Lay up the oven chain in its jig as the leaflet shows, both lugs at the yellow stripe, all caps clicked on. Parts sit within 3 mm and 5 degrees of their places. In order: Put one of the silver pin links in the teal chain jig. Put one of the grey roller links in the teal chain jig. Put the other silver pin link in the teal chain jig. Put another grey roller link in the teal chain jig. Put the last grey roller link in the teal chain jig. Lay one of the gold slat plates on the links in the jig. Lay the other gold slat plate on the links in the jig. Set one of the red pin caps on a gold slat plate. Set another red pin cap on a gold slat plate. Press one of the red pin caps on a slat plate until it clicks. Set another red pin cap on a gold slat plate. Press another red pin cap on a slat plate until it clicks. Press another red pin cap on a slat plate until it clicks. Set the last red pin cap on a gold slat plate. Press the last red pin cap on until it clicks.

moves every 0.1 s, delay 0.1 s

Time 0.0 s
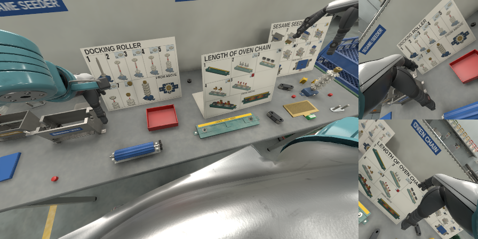C558 R611550355500600500460500592096t515488623i521606624m504606625e626547280 L441573308500600500539500408096t515512623i521394624m504394625e385533254

hold
R498500506500502500500
R494499514500505500500
R489498526500509500500
R485497538500513500500
R482496547500516500500
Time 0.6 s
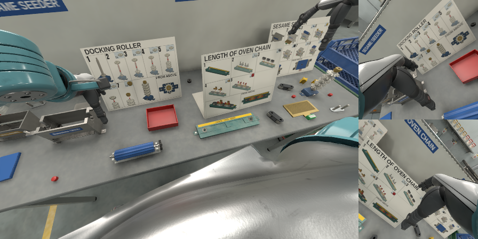C558 R607549366500600499472501596096t515488623i521606624m504606625e625541285 L441573308500600500539500408096t515512623i521394624m504394625e385533254

R480495551501518500500
R478494553501519500500
R478493553501520500500
R479493552501519500500e466465537
R480495550501517500500e461473536
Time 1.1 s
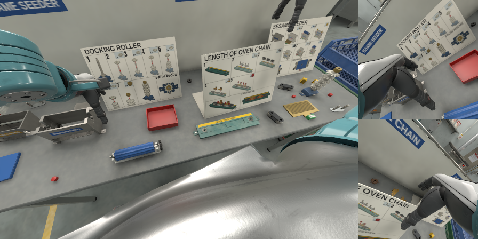C558 R598546390500600499502501600096t515488623i521606624m504606625e617524298 L441573308500600500539500408096t515512623i521394624m504394625e385533254

R483497542501514500500
R487497531501511500500
R493499518501507499500
R497500507
R500500502501501500500
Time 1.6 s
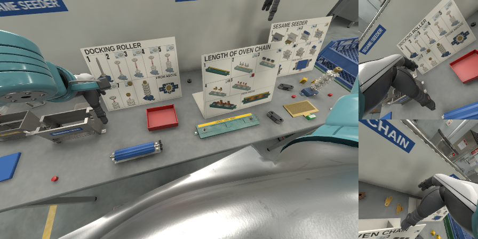C558 R591545407500600499522501598096t515488623i521606624m504606625e599514313 L441573308500600500539500408096t515512623i521394624m504394625e385533254

hold
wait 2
Lm500502500
Li498500500m500519499
Li496500500m500544485
Li495500500m501556462
